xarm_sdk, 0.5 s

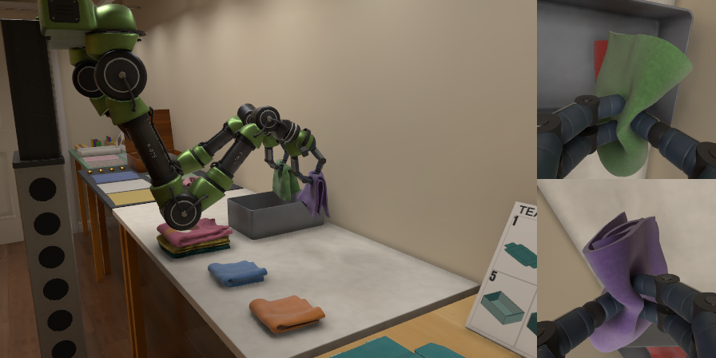R 608 -283 257, 38 1 -93, -87 34 -35, 3, tips 0 -9 141, 12 11 144, -12 12 145. L 688 51 234, 29 7 -96, 96 4 29, 3, tips 0 10 142, 12 -10 144, -12 -10 144. Base. Camera -128 -1389 538, 46 86 -21, 88 -47 -3
right.set_servo_cartesian([608.1, -283.2, 256.8, -159.2, 7.7, -108.6])
right.set_gripper_position(22)
right.move_thumb(0.0, -9.2, 141.4)
right.move_index(11.5, 10.9, 144.5)
right.move_middle(-11.5, 11.6, 144.7)
left.set_servo_cartesian([688.0, 51.1, 234.2, 163.2, -3.2, 93.2])
left.set_gripper_position(17)
left.move_thumb(0.0, 9.9, 141.9)
left.move_index(11.5, -9.6, 144.0)
left.move_middle(-11.5, -9.9, 143.6)
base.move(0.0, 0.0, 0.0)

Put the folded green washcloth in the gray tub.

right.set_servo_cartesian([608.1, -282.9, 257.1, -159.2, 7.6, -108.5])
right.set_gripper_position(0)
right.move_thumb(0.0, 13.1, 128.6)
right.move_index(11.5, -8.7, 135.4)
right.move_middle(-11.5, -9.1, 134.8)
left.set_servo_cartesian([739.8, 51.4, 207.5, 151.6, -2.7, 93.8])
left.set_gripper_position(0)
left.move_thumb(0.0, -13.1, 128.4)
left.move_index(11.5, 8.5, 135.0)
left.move_middle(-11.5, 7.4, 134.9)
base.move(0.1, -0.1, 0.0)
